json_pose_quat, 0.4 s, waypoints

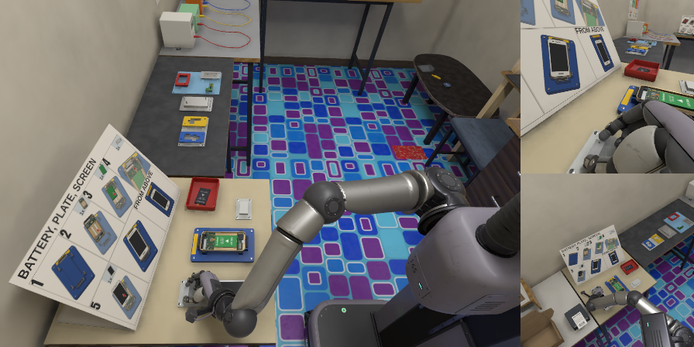R 651 -15 22, 71 0 -71, 1 -100 1, 11, tips 13 22 104, 13 56 105, 5 36 62, -8 34 56. Base. Camera 507 259 802, -4 -65 -76, -100 2 4
{"arm": {"position": [0.651, -0.015, 0.022], "rotation": [0.003, 0.924, 0.005, 0.382], "gripper": 0.011, "thumb": [0.013, 0.022, 0.104], "index": [0.013, 0.056, 0.105], "middle": [0.005, 0.036, 0.062], "ring": [-0.008, 0.034, 0.056]}, "base": [0.000, 0.000, 0.000]}

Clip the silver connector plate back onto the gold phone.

{"arm": {"gripper": 0.005, "thumb": [0.013, 0.027, 0.104], "index": [0.013, 0.053, 0.105], "ring": [-0.008, 0.034, 0.055]}}
